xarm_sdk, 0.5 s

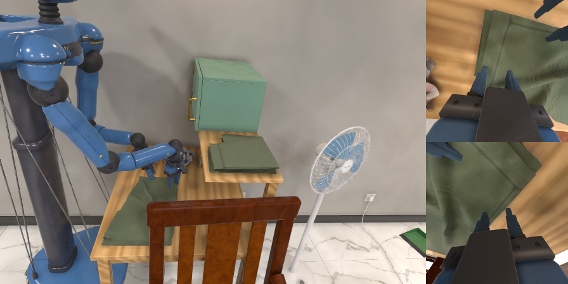R 490 29 63, 0 0 -100, 69 72 -1, 39. L 373 106 60, 31 0 -95, 1 -100 0, 42. Base. Camera 496 -1095 932, 14 87 -47, 99 -10 10
right.set_servo_cartesian([490.1, 29.3, 63.0, -179.7, 0.1, 136.3])
right.set_gripper_position(349)
left.set_servo_cartesian([372.7, 106.1, 60.1, -180.0, -18.4, 0.7])
left.set_gripper_position(377)
base.move(0.0, 0.0, 0.0)

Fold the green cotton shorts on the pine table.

right.set_servo_cartesian([490.3, 62.2, 58.7, -180.0, -0.1, 157.6])
left.set_servo_cartesian([367.9, 108.8, 56.5, -180.2, -19.7, 0.8])
base.move(0.1, 0.0, 0.0)
